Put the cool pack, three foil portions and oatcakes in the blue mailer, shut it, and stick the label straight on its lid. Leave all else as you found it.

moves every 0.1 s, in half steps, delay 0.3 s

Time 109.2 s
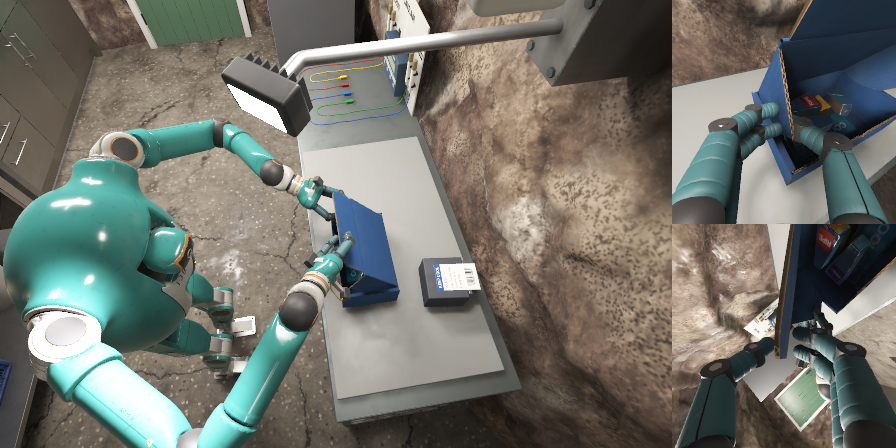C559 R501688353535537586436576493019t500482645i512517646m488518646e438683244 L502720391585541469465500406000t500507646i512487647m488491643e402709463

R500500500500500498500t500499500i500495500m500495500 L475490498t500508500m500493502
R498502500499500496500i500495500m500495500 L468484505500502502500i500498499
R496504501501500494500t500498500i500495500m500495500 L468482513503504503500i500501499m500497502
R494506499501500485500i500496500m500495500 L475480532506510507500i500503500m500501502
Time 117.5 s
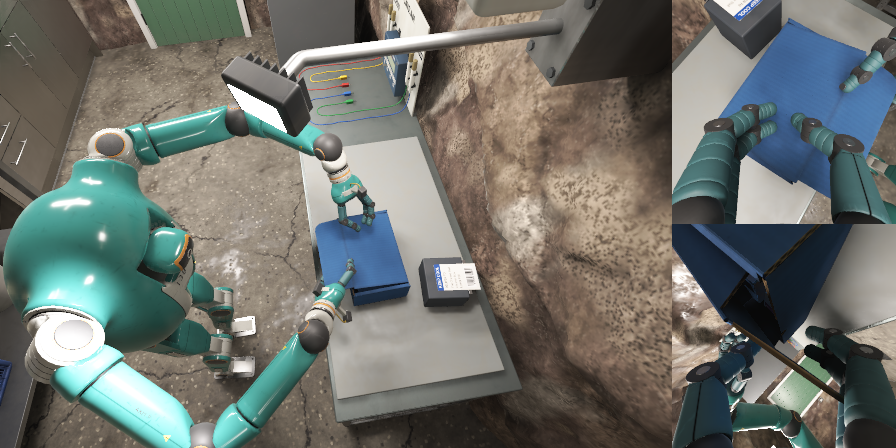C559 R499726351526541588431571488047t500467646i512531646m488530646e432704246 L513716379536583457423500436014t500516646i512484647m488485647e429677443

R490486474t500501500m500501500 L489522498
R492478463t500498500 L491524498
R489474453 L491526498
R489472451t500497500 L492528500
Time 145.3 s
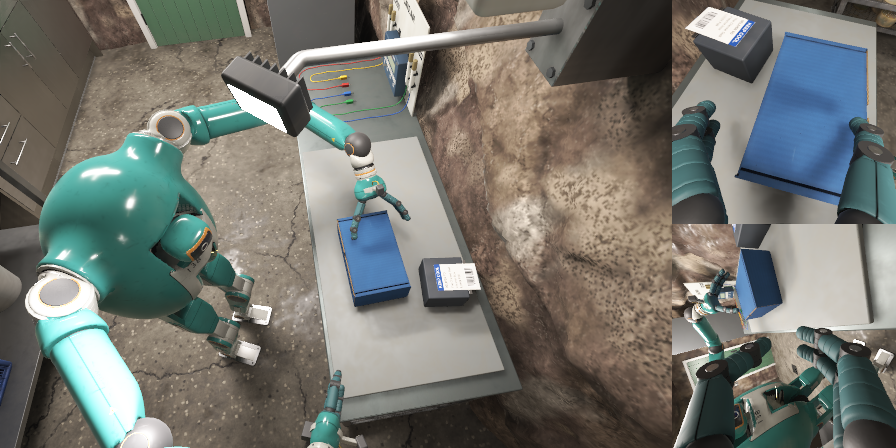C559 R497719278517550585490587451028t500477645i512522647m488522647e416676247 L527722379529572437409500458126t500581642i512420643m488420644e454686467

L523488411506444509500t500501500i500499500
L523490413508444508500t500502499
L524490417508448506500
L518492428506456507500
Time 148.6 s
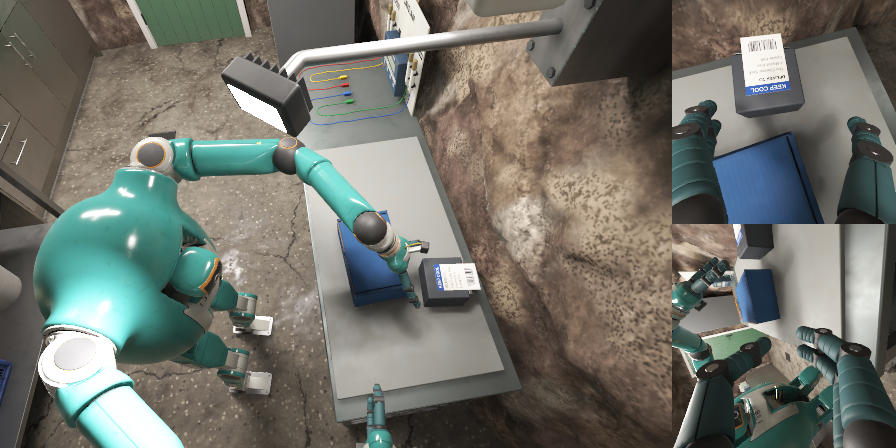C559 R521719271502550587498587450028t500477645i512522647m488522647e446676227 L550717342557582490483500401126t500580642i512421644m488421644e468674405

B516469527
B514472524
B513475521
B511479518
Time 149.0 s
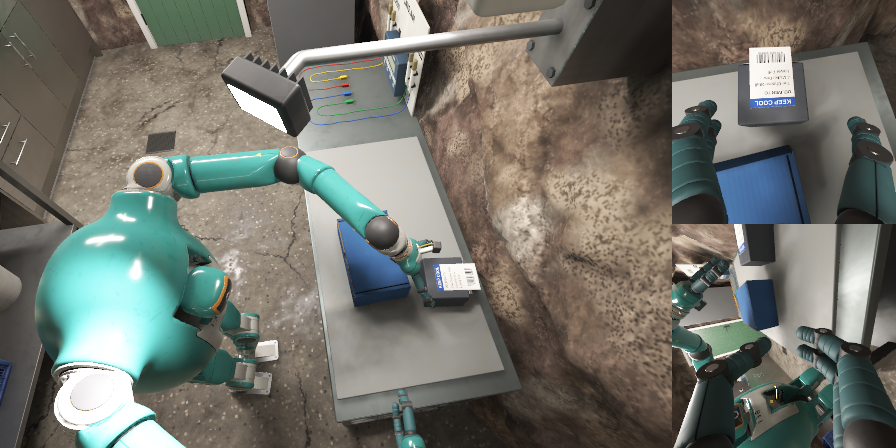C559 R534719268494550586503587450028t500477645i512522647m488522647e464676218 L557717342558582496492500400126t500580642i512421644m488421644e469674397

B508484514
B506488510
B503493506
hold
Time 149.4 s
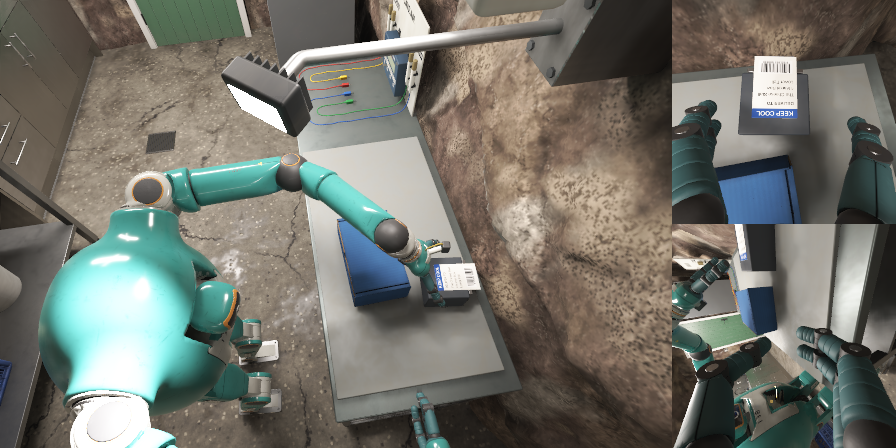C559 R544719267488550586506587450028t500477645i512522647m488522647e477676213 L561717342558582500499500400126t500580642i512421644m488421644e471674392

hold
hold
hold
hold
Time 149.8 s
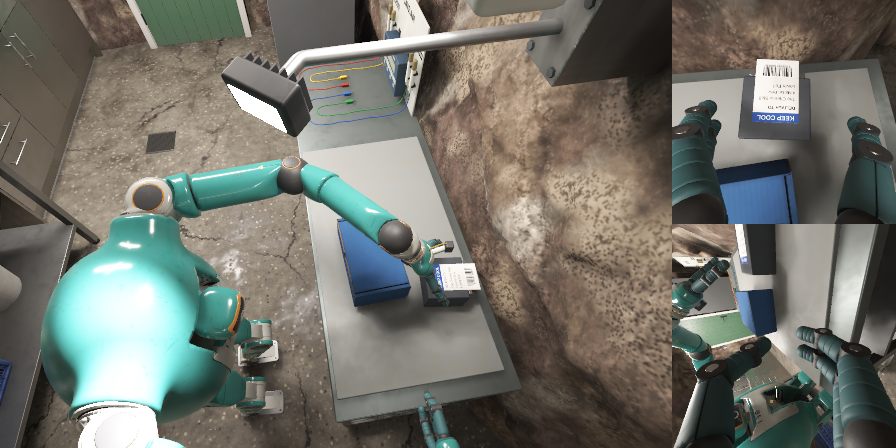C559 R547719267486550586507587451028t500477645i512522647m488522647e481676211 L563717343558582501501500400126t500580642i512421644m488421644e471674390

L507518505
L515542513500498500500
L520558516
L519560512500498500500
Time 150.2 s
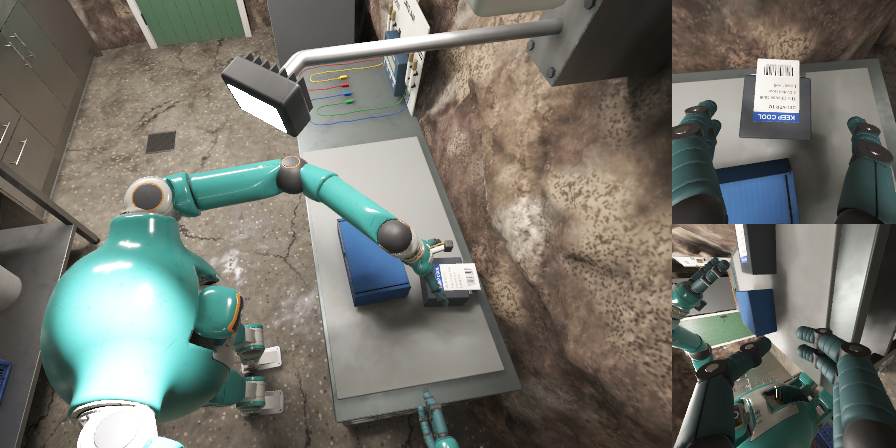C559 R547719268487550586507587451028t500477645i512522647m488522647e481676211 L563717343558582501501500400126t500580642i512421644m488421644e471674390

L516552509
L513544505
L513534501
L510532500
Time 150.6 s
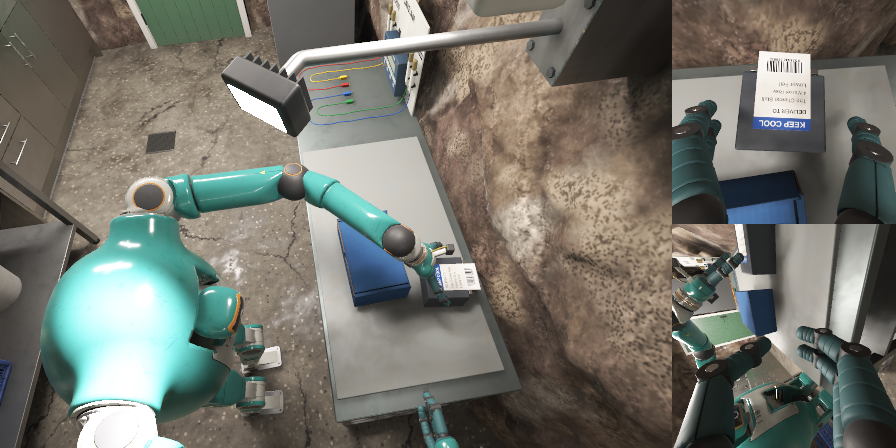C559 R547719268487550586507587450028t500477645i512522647m488522647e481676211 L566727346557582501502500400126t500580642i512421644m488421644e471679388

L506520501
hold
hold
Lt500495503i500506503m500505503
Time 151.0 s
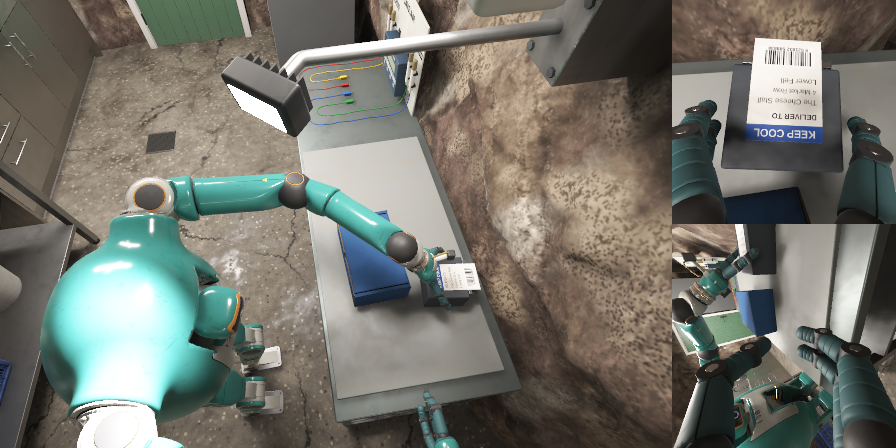C559 R547719268487550586507587450028t500477645i512522647m488522647e481676211 L569735346558582501502500400126t500580642i512421644m488421644e471683384

Lt500487503i500514503m500513503
Lm500513502
L500500500t500491501i500511501m500511501
Lt500508498i500507500m500499500
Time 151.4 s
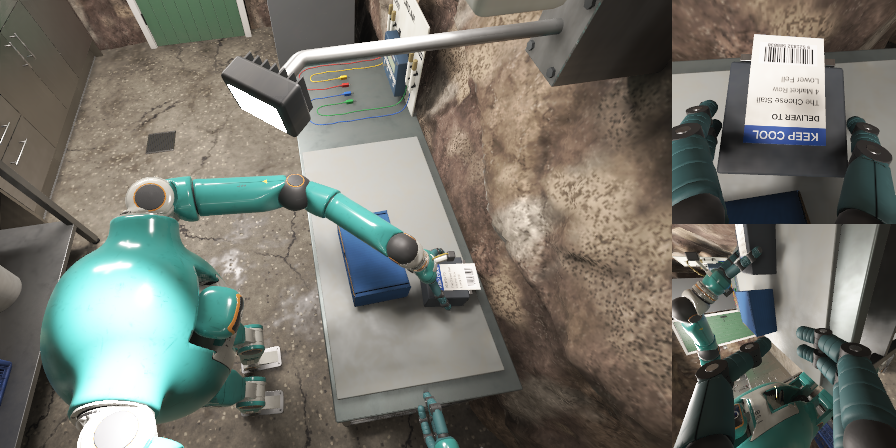C559 R547719268487550586507587450028t500477645i512522647m488522647e481676211 L569736346558582502502500400126t500578644i512423645m488423645e471683384

Lt500501501i500504501m500504502
Lt500490505i500509503m500511504
Lt500477506i500512503m500518504
Li500513503
Lt500475506i500519502m500520502
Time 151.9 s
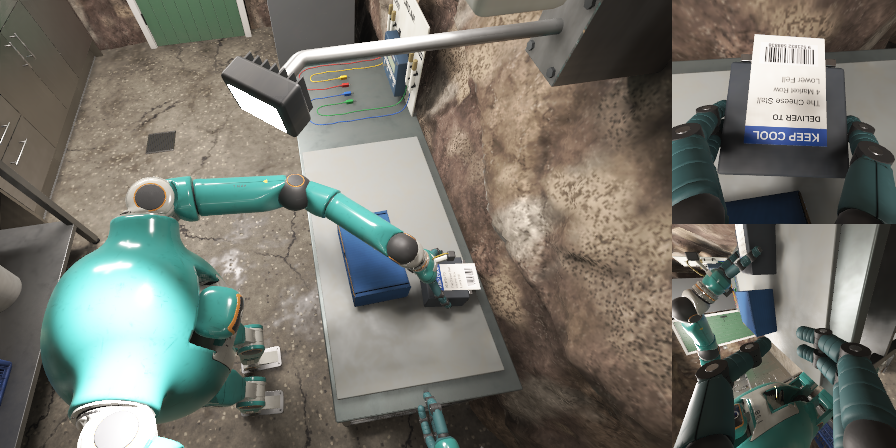C559 R547719268487550586507587450028t500477645i512522647m488522647e481676211 L569737346558582502502500400124t500575645i512435647m488432647e471683384

hold
Lt500479506i500520502
hold
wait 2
L498500490502508500500
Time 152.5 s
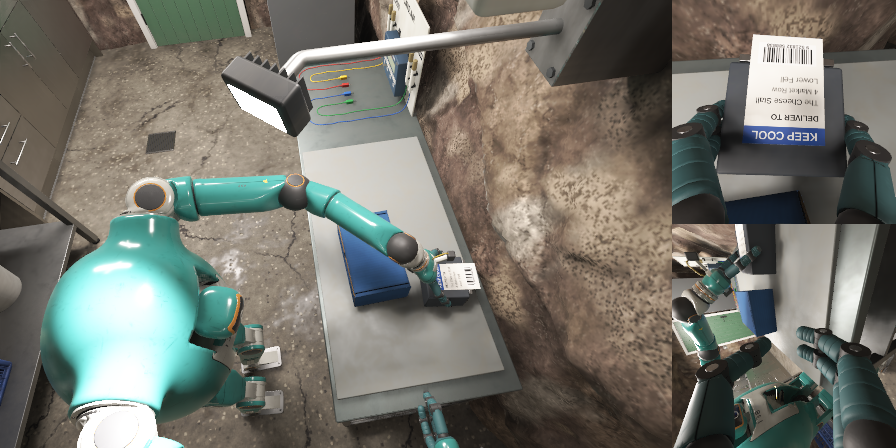C559 R547719268487550586507587450028t500477645i512522647m488522647e481676211 L569736346558582501502500400119t500571646i512435647m488435646e471683384

L493500479502518500500
L488500466502530500500
L483500453502540500500i500524503m500522504
L475500444502544500500
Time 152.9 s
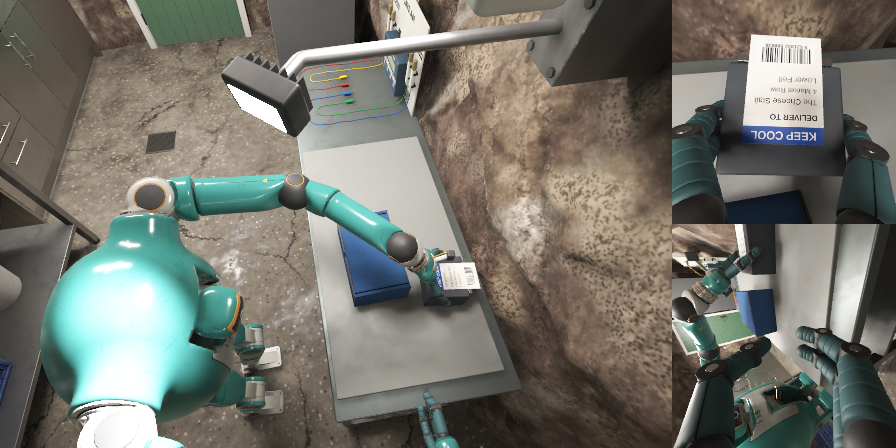C559 R547719268487550586507587450028t500477645i512522647m488522647e481676211 L569736346558582499500500400119t500570647i512434646m488433646e471683385

L470500441502546500500t500481504i500524504
L463504439502546500500
L459506438502544502500
L455506436500544502500
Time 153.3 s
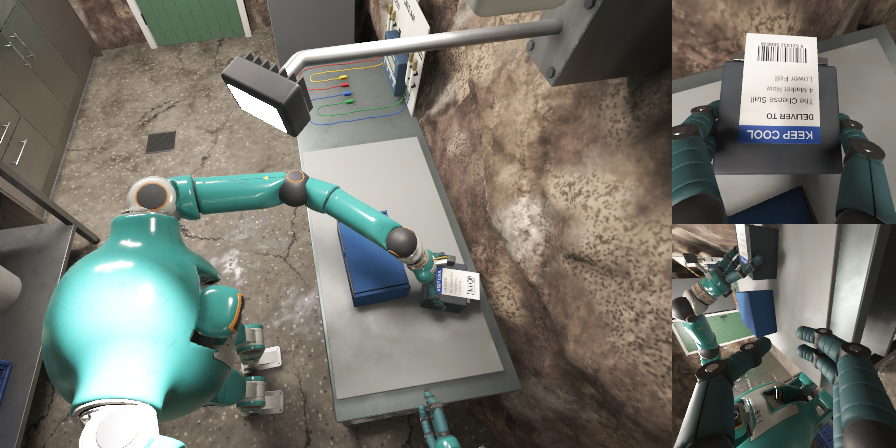C559 R547719268486550585507587450028t500477645i512522647m488522647e481676211 L568736341556581485476499403118t500565649i512430645m488429644e470684387

L453506439500544502500
L449508440498544502500
L446510443498542502500
L442510443498542502500
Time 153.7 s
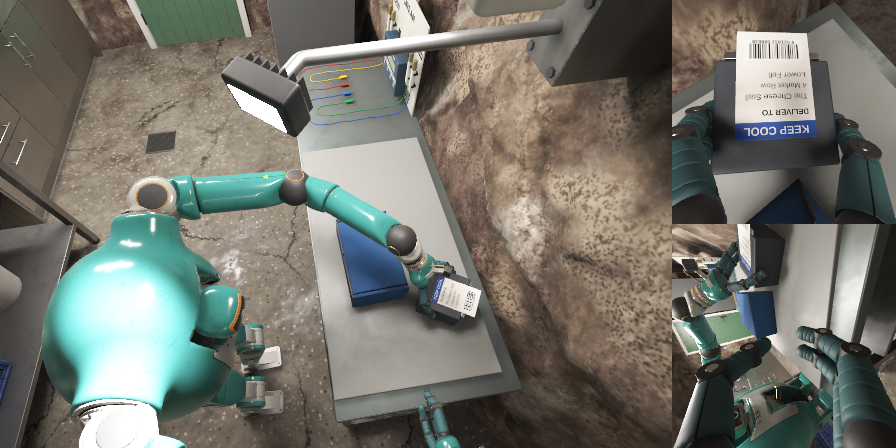C559 R547719268486550585507587450028t500477645i512522647m488522647e481677211 L564735334550581471448501414118t500560650i512425644m488426643e470684388

L440512446499542504500
L439512450499542504500
R496494501 L441512456498540502500
R494498512 L440510460498540502500
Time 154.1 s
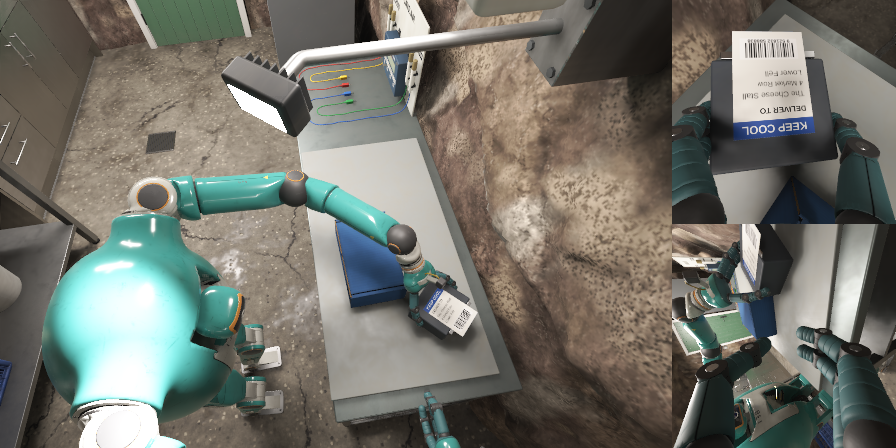C559 R547719268486550585507587450028t500477645i512522647m488522647e481677211 L558735326540581458426502433117t500558650i512423643m488424643e470685389

R494506520 L443508466498542502500
R494514526500498498500 L444508470498542500500
R492518528 L444508472500538500500
R492516527 L450506477500532500500
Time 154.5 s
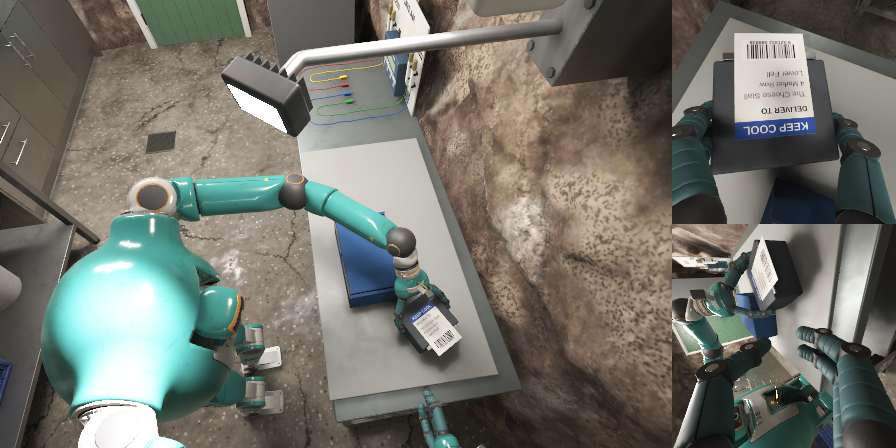C559 R547719269487550586507587450028t500477645i512522647m488522647e481677211 L549736318525582448410500457118t500560650i512424643m488425643e470687387

R493512522 L461506482500522500500
R495506513 L473506490500512500500
R497502505
hold
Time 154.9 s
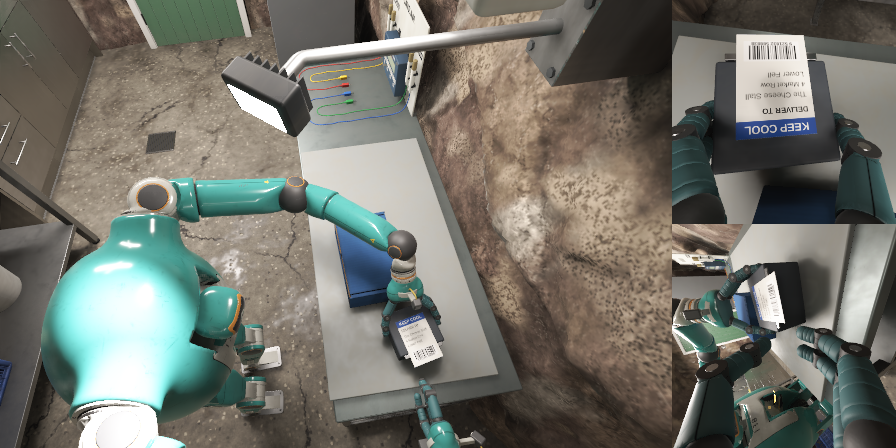C559 R546723275486550585508586450028t500477645i512522647m488522647e481678212 L541736314511582444402500480118t500561650i512425644m488426643e470688386

hold
hold
hold
R496500499
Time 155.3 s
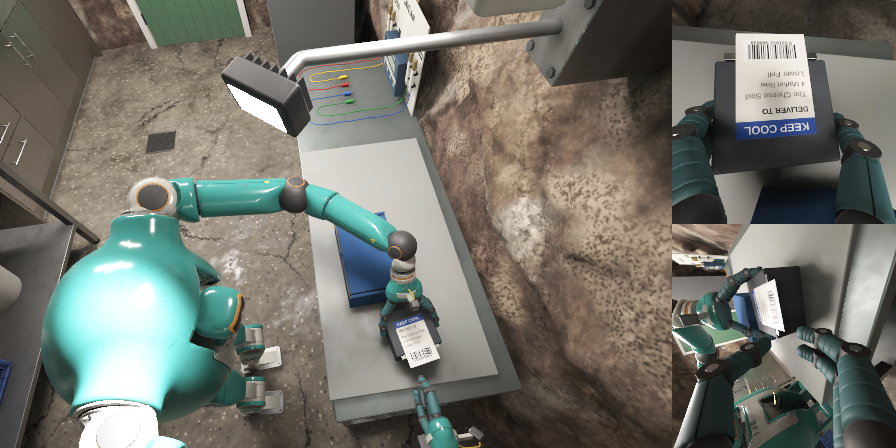C559 R546724276486550585508586450028t500477645i512522647m488522647e482679213 L541736314510582444402500482118t500561650i512425644m488426643e470688385

R494500499
hold
hold
hold
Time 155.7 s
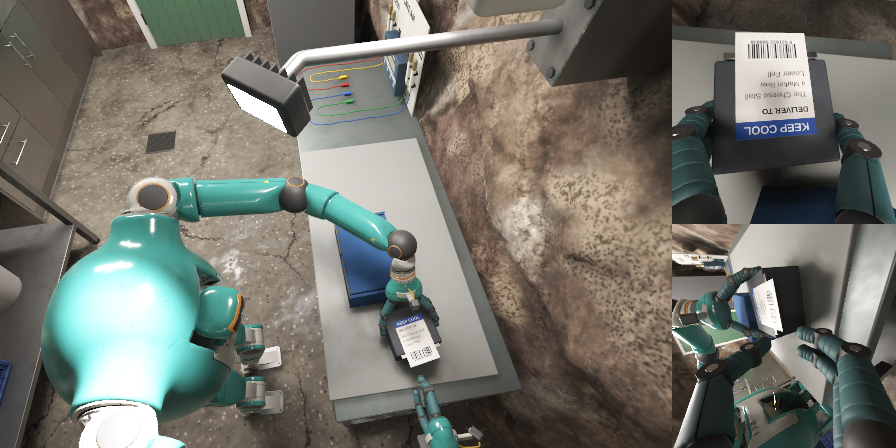C559 R546724276486550585508586450028t500477645i512522647m488522647e481679212 L541736314510582444402500482118t500561650i512425644m488426643e470688385

R513500501500494500500 L495508495500498500500
R526500504500488500500 L503508497500494500500
R528502508500488500500 L508506498500494500500
R518500508500492500500 L508504498500494498500t500483503i500526504m500524504
R505498505 L508502498501494496500t500483504i500523504m500522504
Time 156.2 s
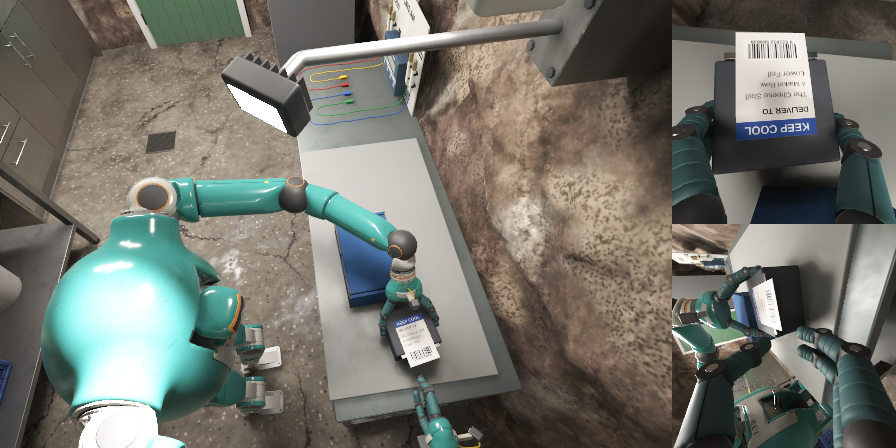C559 R546724276485550585509586450028t500477645i512522647m488522647e483679215 L541736314510582444402500482118t500561649i512426644m488427644e470688385

L508500500501494494500m500520504
L506500499501494494500
L506500499
Lt500479504i500519503m500518503
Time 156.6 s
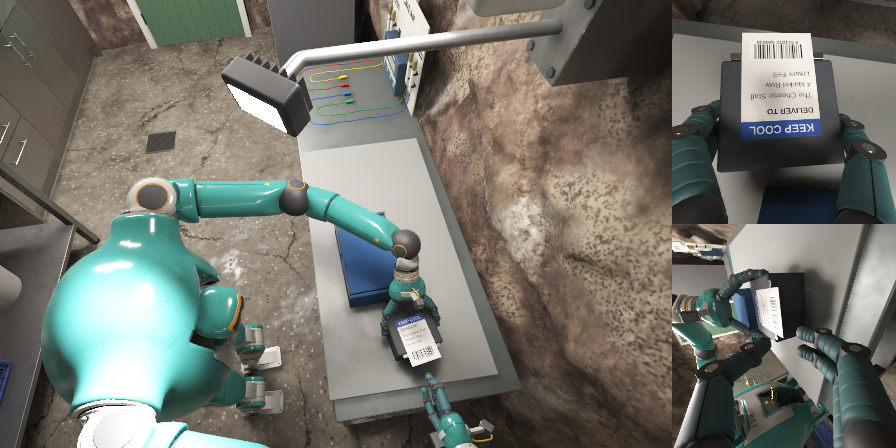C559 R550725278479550584512587451028t500477645i512522647m488522647e489683235 L543736315509582443402497479118t500566648i512430646m488432646e471687382

hold
hold
R500502500
R507504503501504496500
R512506506504510491500 Lt500478505m500516503
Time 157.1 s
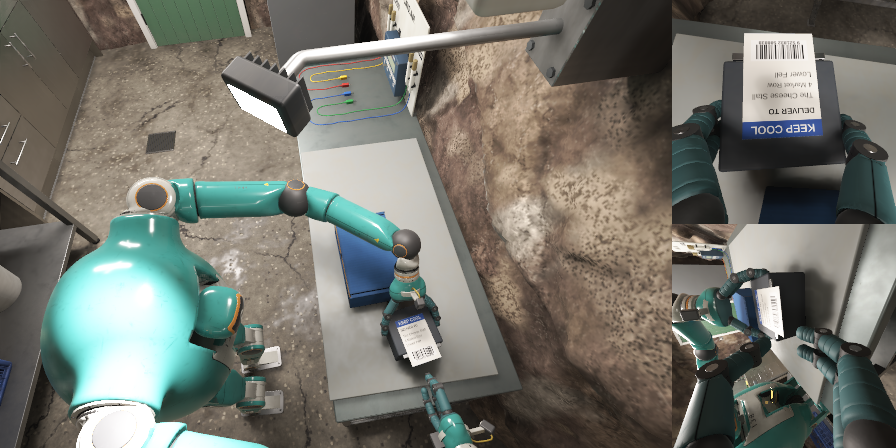C559 R550724277480550584512586451028t500477645i512522647m488522647e489683235 L543736315510582443402497479118t500568647i512432646m488433646e471688382

R517506504505516487500
R520506506505518487500
R518504506504516489500
R513506503502512491500
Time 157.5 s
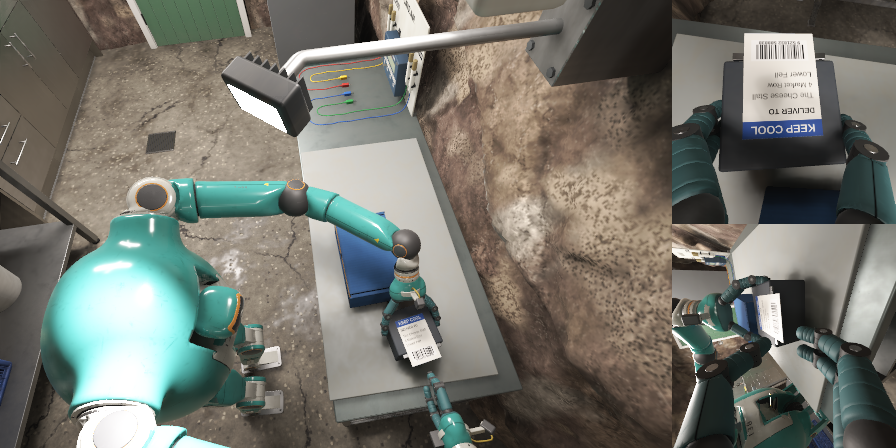C559 R552725278486549586514587452028t500477645i512522647m488522647e487682229 L543736315510582443402498479119t500568647i512432646m488433646e471688382

hold
R502502500 Lt500476505i500517503m500515503
hold
hold
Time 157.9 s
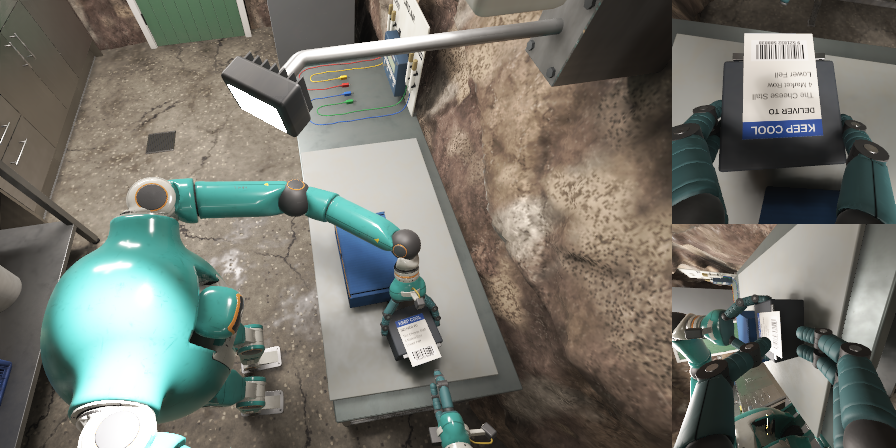C559 R556725280498548588515587453028t500477645i512522647m488522647e484682219 L543736315510582443402497479119t500568647i512432646m488433646e471688382

hold
hold
R502504500
hold
Lt500475505m500514502
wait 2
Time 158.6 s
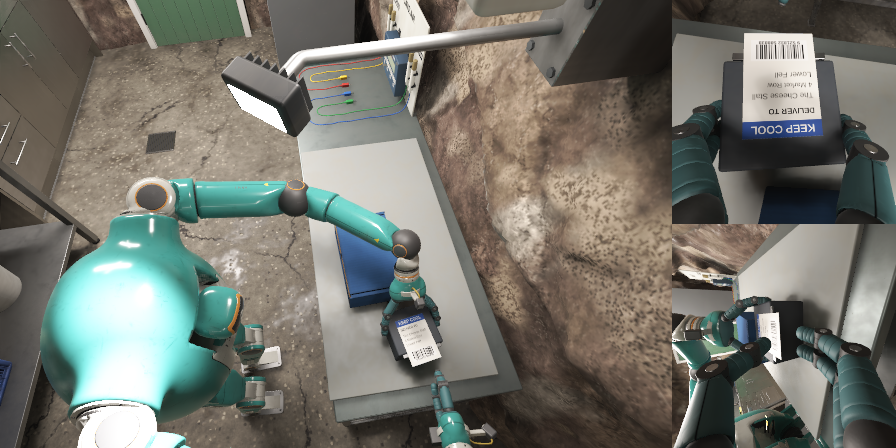C559 R556726279499548588515587453028t500477645i512522647m488522647e484682219 L543736315510582443402497479119t500568647i512432646m488433646e471688382

R496510511
R491518525500502500500t500501500i500499500m500499500 Lt500475505i500516502
R488522536t500504499i500497499m500496499
R486518538t500503500i500496500m500496500
R487512542t500505500i500495500m500495500
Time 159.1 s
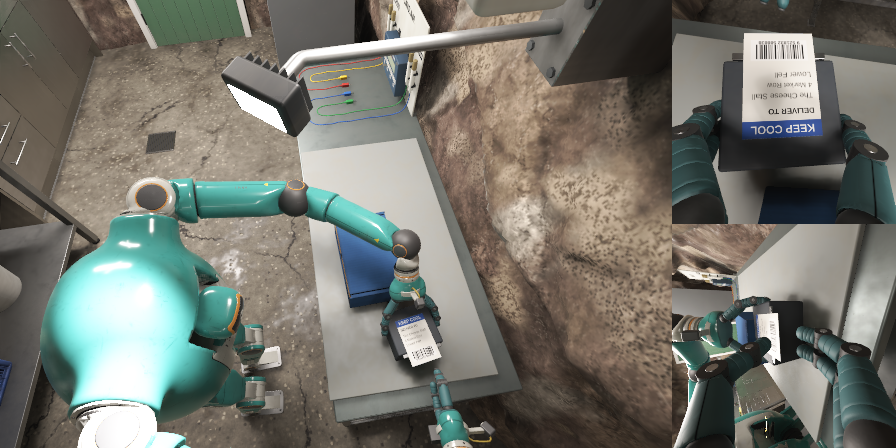C559 R556727280499548588516587453028t500477645i512522647m488522647e484683219 L543736315510582443402497479118t500567647i512431646m488432646e471688382

R488504540i500496500m500496500
R490500529t500504500i500495500m500495500
R494500518t500505500i500495500m500495500
Ri500495500m500495500
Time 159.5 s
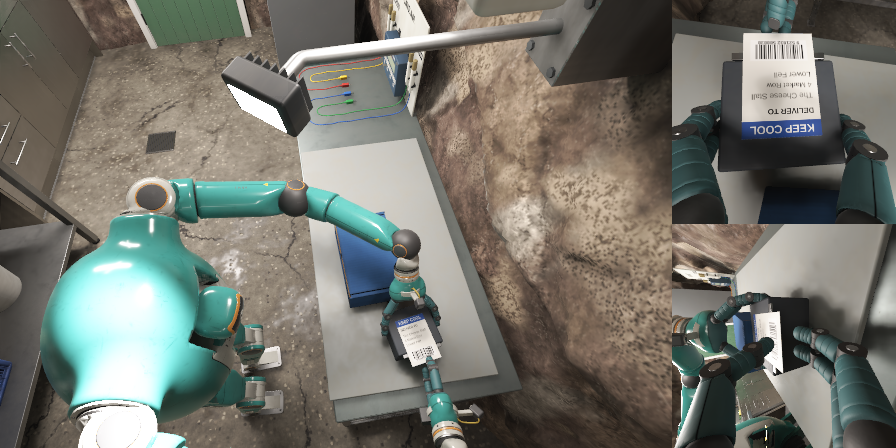C559 R553730289499548588515587452021t500480645i512518647m488519647e483684218 L543736315510582443402497479118t500567648i512431645m488432646e471688382

Rt500504500i500495500m500495500
Rt500504500i500495500m500495500
Rt500504500i500495500m500495500
Rt500504500i500495500m500495500
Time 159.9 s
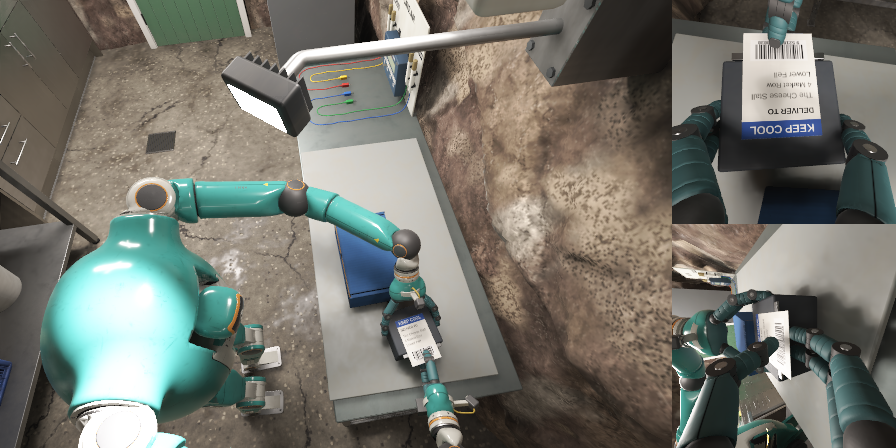C559 R552730293499548588515587452009t500486645i512512647m488513647e483684218 L543736315510582443402497479118t500567648i512431645m488432646e471688382

Rt500505500i500495500m500495500
Rt500502499i500498499m500499499
Rt500506497i500495497m500496498
R500500502t500511494i500491495m500493496
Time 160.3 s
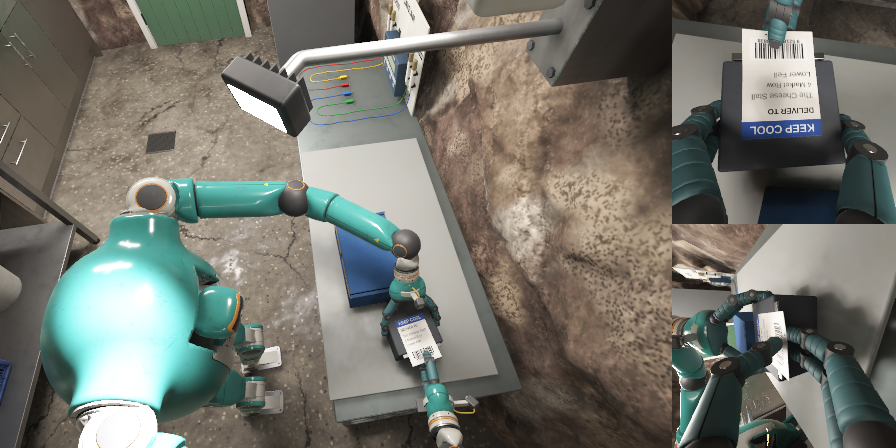C559 R552730293499548588515587452001t500490645i512508647m488508647e483684218 L543736315510582443402497479118t500567648i512431645m488432646e471688382

R500488500t500512494i500490495
R500476500m500492496e501478494
R500470498i500492497m500493497
R501464496
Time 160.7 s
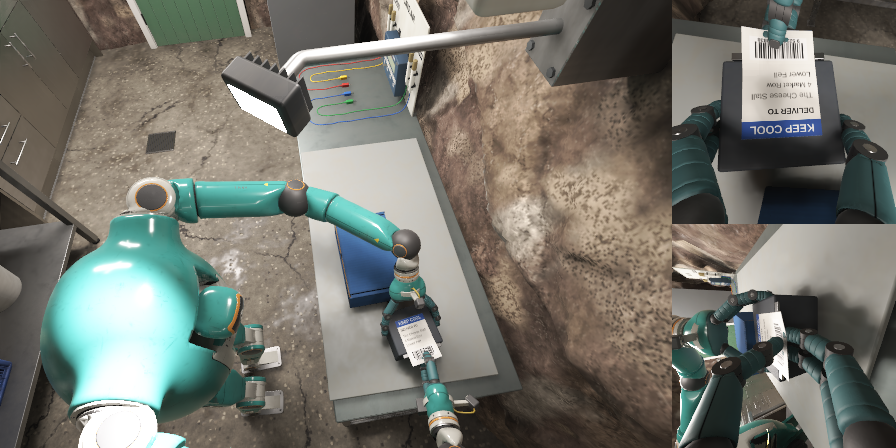C559 R552730293499548588515587453000t500492645i512507646m488505645e483684218 L543736315510582443402497479118t500567648i512431645m488432646e471688382

R504456489
R505444485
R507436478
R507432478
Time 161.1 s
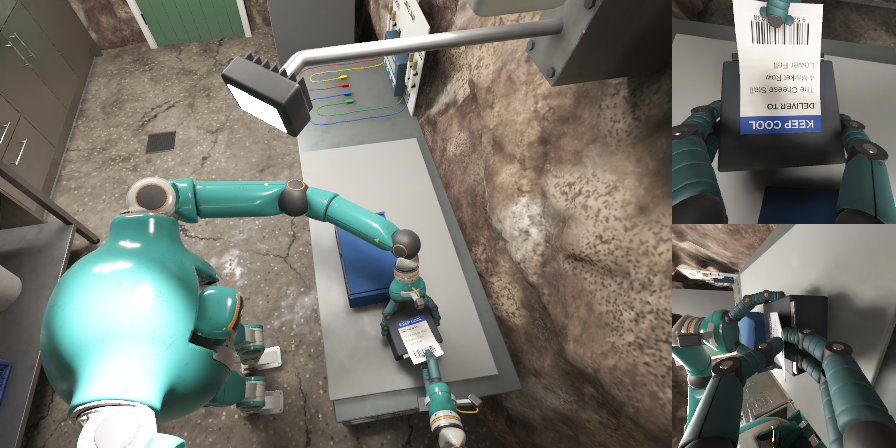C559 R552723293499548588515587452000t500492645i512505646m488505645e483680216 L543736315510582443402497479118t500567648i512431645m488432646e471688382

R508442482
R505460487
R502482491
R502494498
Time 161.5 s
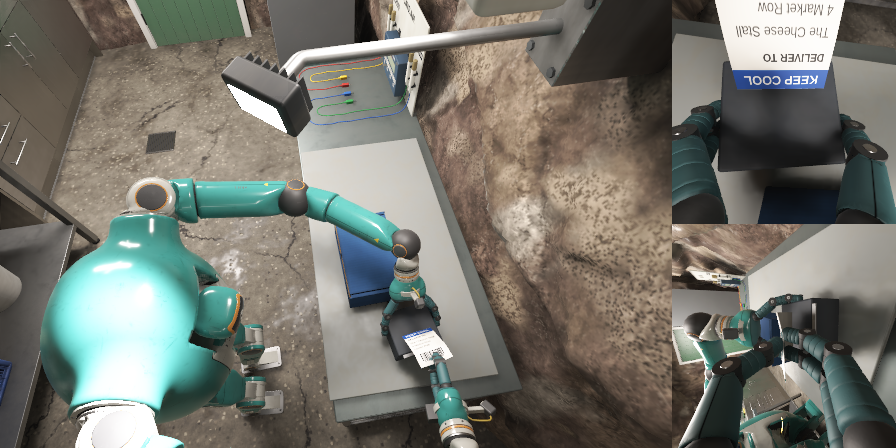C559 R553709289500548588515587452000t500492645i512505646m488505645e483673214 L543736315510582443402497479118t500567648i512431645m488432646e471688382

hold
hold
hold
hold
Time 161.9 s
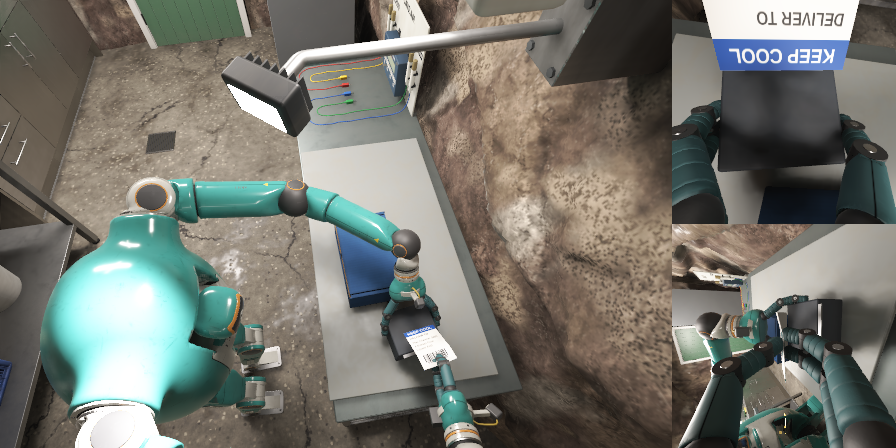C559 R553705287499548588515587452000t500492645i512505646m488505645e483671214 L543736315510582443402497479118t500567648i512431645m488432646e471688382

L506498499t500462504i500524503m500521503
L506496499t500460504i500526503m500523503
L506490499t500460503
L508482498t500462503
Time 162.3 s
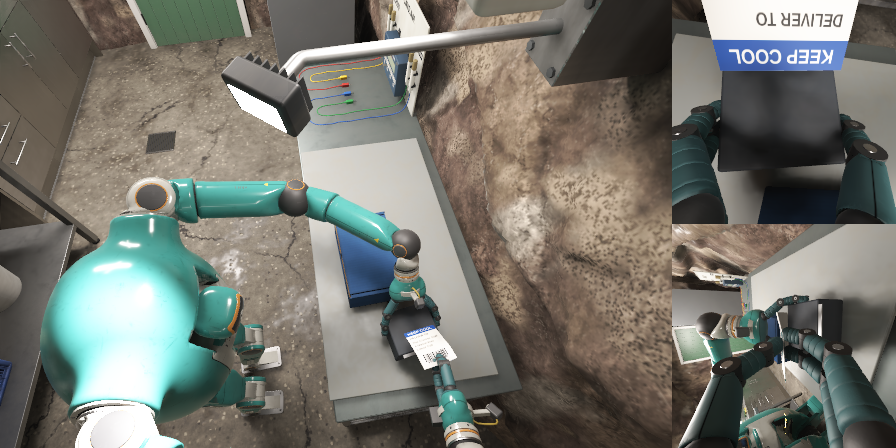C559 R553706287499548588515587453000t500492645i512505646m488505645e483671214 L543736315510582443402497479117t500565648i512431645m488432645e471688382

L508476498
L508470498
hold
Lt500471504i500536504m500534504
hold
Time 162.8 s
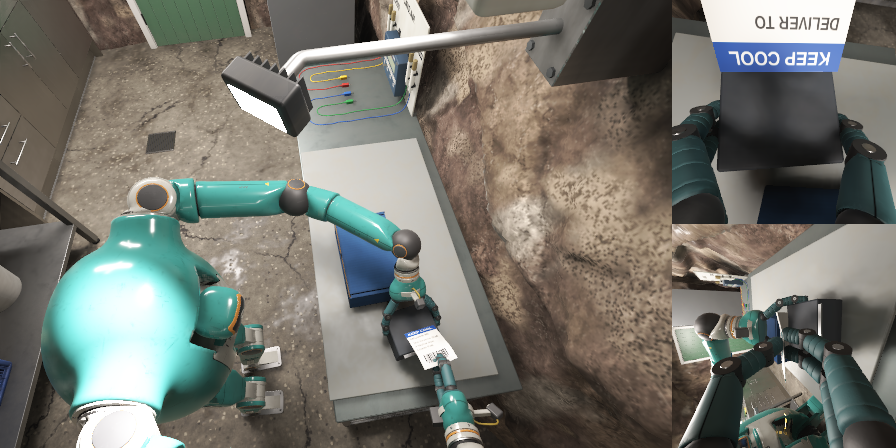C559 R554706287499548588515587453000t500492645i512505646m488505645e483671213 L543736314510582444402497478116t500563648i512430645m488431645e471687383

hold
L507482503499490496500
L515482505500482498500
L525470513498474498500
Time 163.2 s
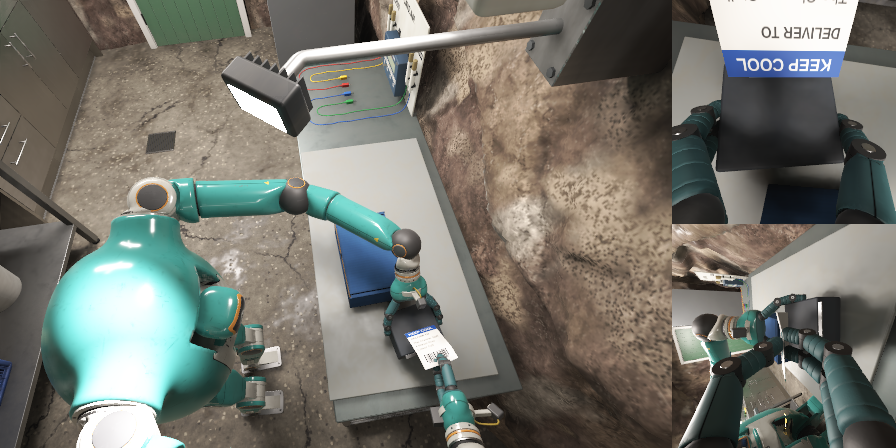C559 R554705287499548588515587453000t500492645i512505646m488505645e483670213 L544734314512582445403499477116t500565648i512431645m488432645e471686383

L530474514498468498500
L533480517500464498500
L528488514500464498500
L524488517500464498500
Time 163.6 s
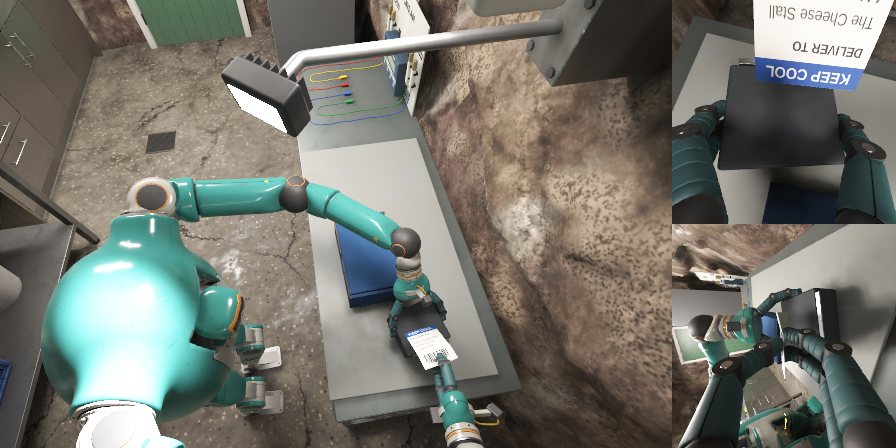C559 R554705287499548588515587453000t500492645i512505646m488505645e483670214 L547732315519582446406499466116t500567648i512433647m488434646e471685384

L523486521500464498500
L522486524500464498500
L520486524499464496500
L518486527500466498500
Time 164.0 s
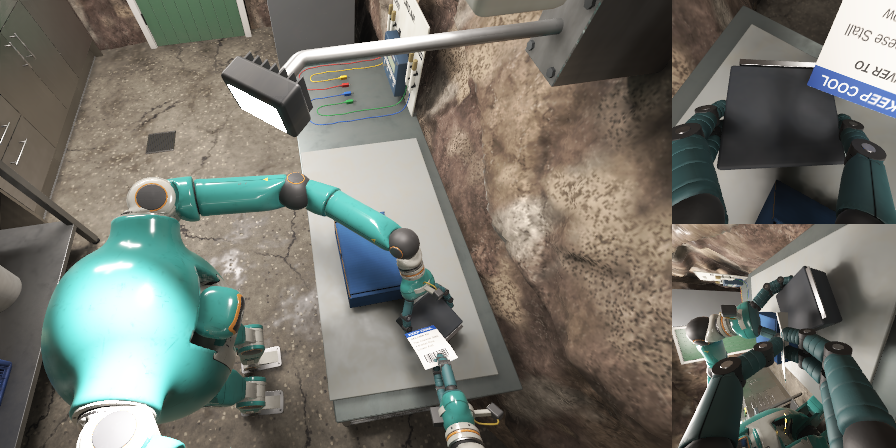C559 R554706287499548588515587453000t500492645i512505646m488505645e483670214 L555732319534582455421499439116t500567648i512434647m488434646e471683385

L517484531500466498500
L514484534500464498500
L510486535500464498500
L508486537500464498500e497500507
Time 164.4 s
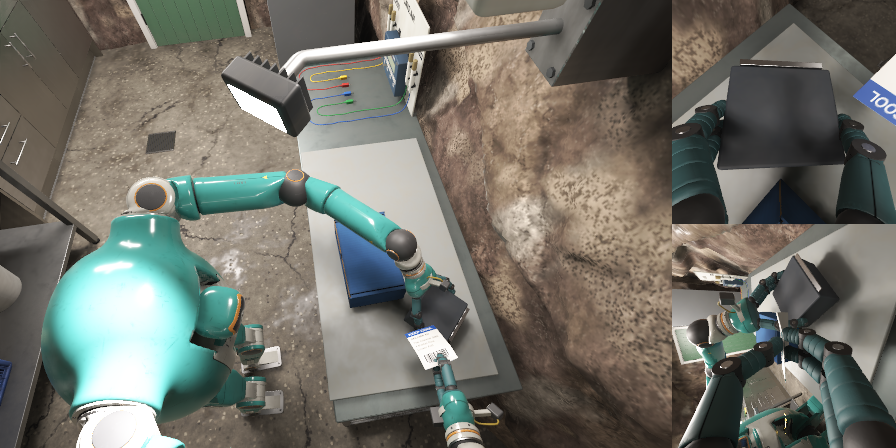C559 R554706287499548588515587453000t500492645i512505646m488505645e483670214 L560732325545582465439500421116t500567648i512434647m488434646e471682387

Rt500511495i500494498m500493497 L507486539502464498500e497500507
L503486540502464498500e500494508
L501488541500466498500e503490512
L501486541500468498500e500490510
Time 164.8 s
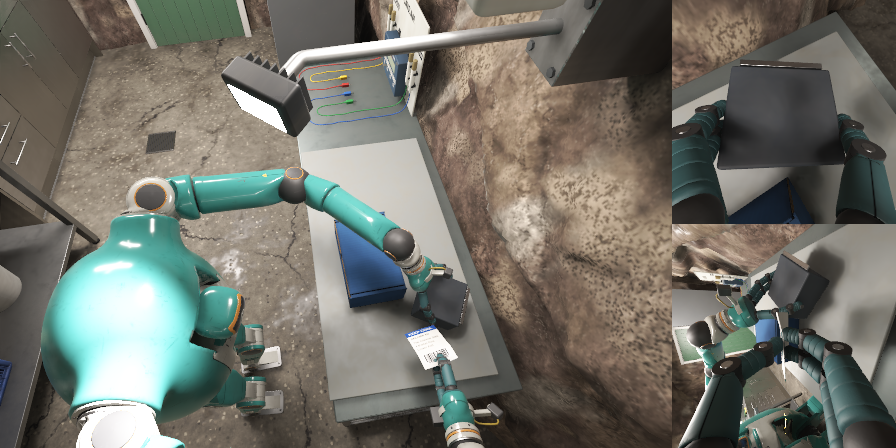C559 R554705287499548588515587453000t500492645i512505646m488505645e483671214 L563732333553582479463500407116t500567648i512434647m488434646e470681388

L499488539502472498500e500492508
L498492527502482498500e501496504
L497498513502492500500e502498500
L497504505e503502497
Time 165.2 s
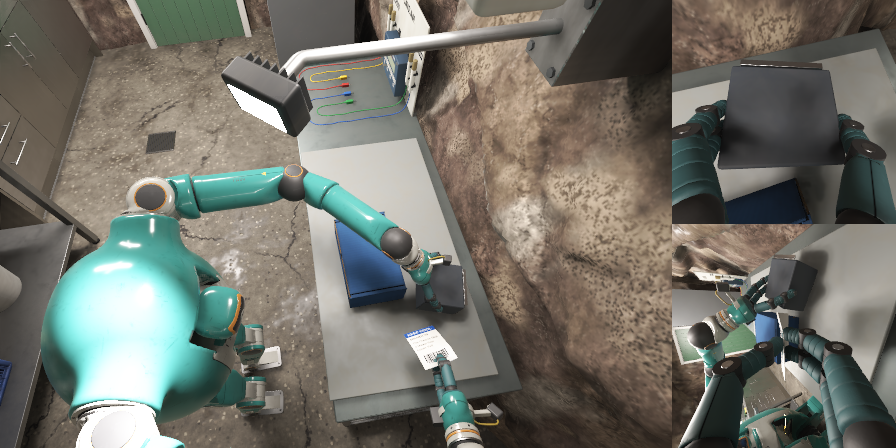C559 R554706287499548588515587453000t500492645i512506646m488505645e483671214 L565732342557582492487499401116t500567648i512434647m488434646e470681390

L497510503504498499500e503504497
L498514500e503506495
L500518500e506508492
Le506506488
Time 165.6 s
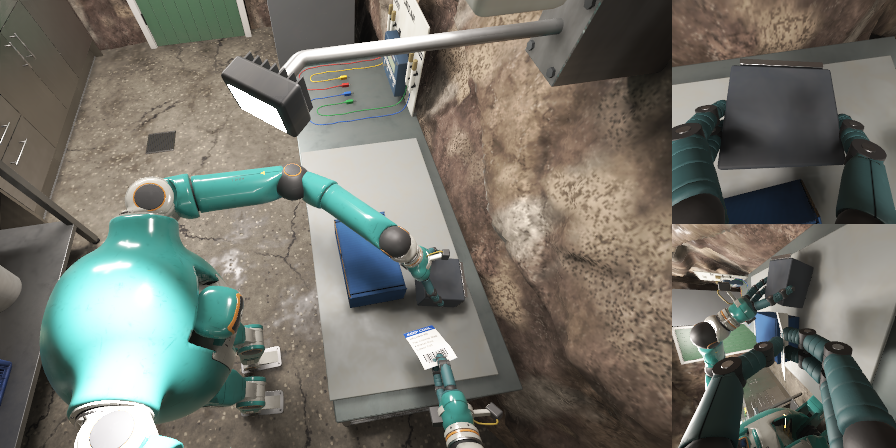C559 R553706287499548588515587453000t500492645i512506646m488505645e482671214 L564732344558582495492499400116t500567648i512434647m488434646e469681391

hold
L507508494
hold
R502488498500500498500 L498490498500500500500
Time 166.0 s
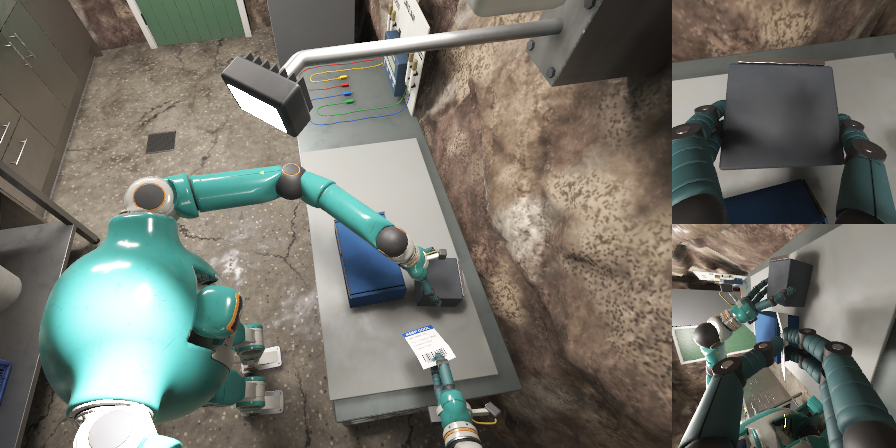C559 R553706288499548588515587452000t500492645i512506646m488505645e483671214 L564734345558581494492498400116t500567648i512434646m488434646e469683392

hold
hold
hold
hold
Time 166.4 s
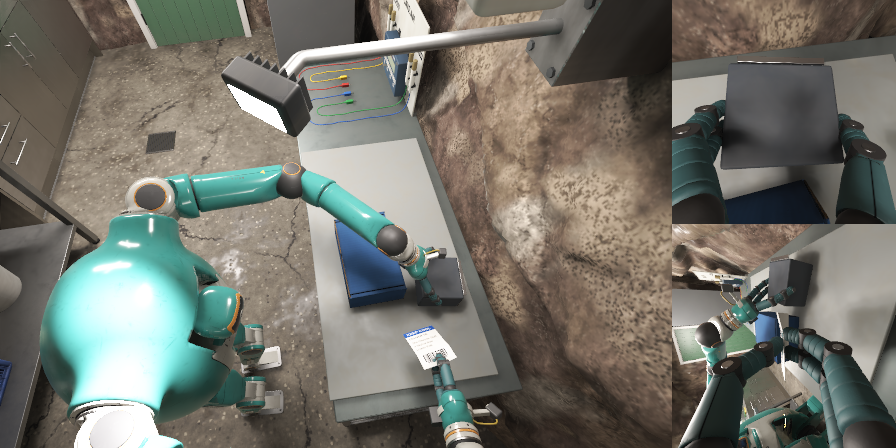C559 R554705287500548587515586452000t500492645i512506646m488505645e482671214 L564734346558581493492496400116t500567648i512434646m488434646e469683393

hold
hold
R496488499500500498500 L496488499500500498500
hold
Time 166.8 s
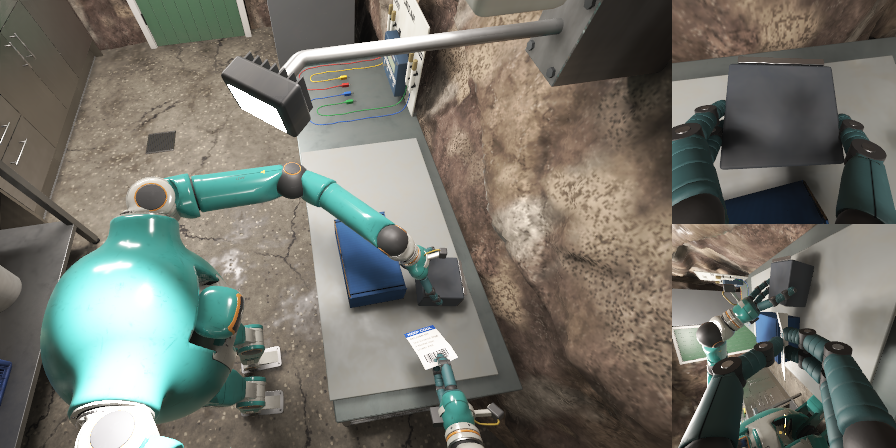C559 R554704287500548588516586452000t500492645i512506646m488505645e482670213 L564734346558581493493497400116t500567648i512434647m488434646e469683393

hold
L496488499
R496488499502500498500 L494488499500500498500
hold
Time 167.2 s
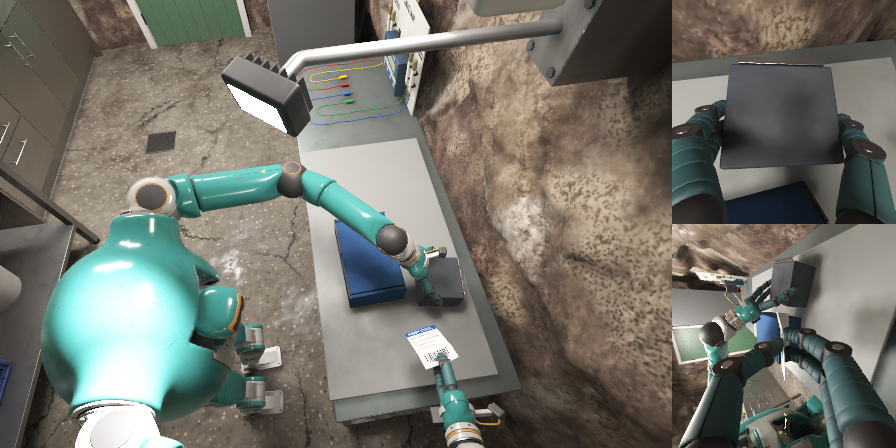C559 R553703287500549587516586452000t500492645i512506646m488505645e482669213 L564734346559580493493496400116t500567648i512434647m488434646e468683394

hold
L496486499
L500498498t500475504i500524503m500523503
Lt500492502i500508502m500508502
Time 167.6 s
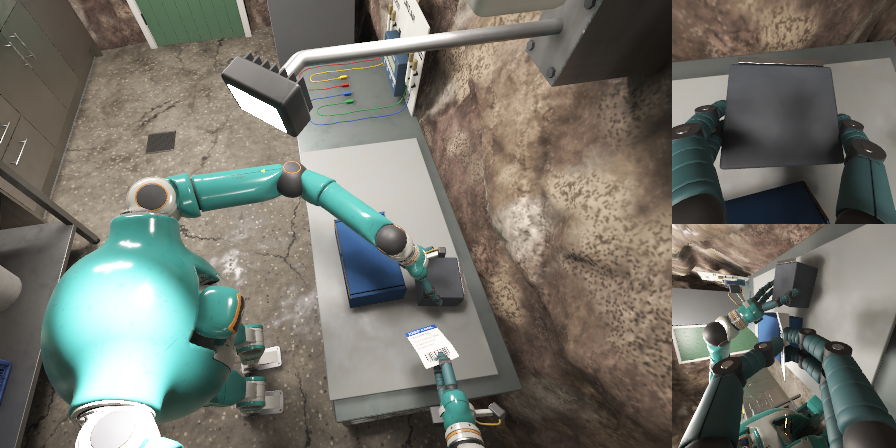C559 R553701287501548588517586453000t500492645i512506646m488505645e482668212 L564734346560580492493496400116t500567648i512434647m488434646e468683394

L498498498502500502500t500501500i500499500m500499500
L500496498502500502500t500502500i500498500m500498500
Lt500504499i500497500m500497500
Lt500505498i500496500m500497500
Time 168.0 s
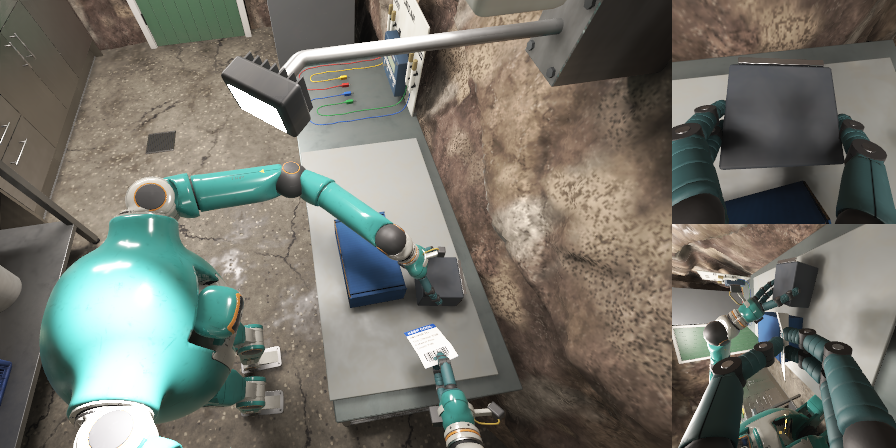C559 R553701287501548588517586453000t500492645i512506646m488505645e482668212 L564734346560580492493495400118t500568648i512433646m488433646e468683394

Lt500510495i500489497m500489497
Lt500508496
Lt500506497i500494498m500493498
Lt500503499m500499500
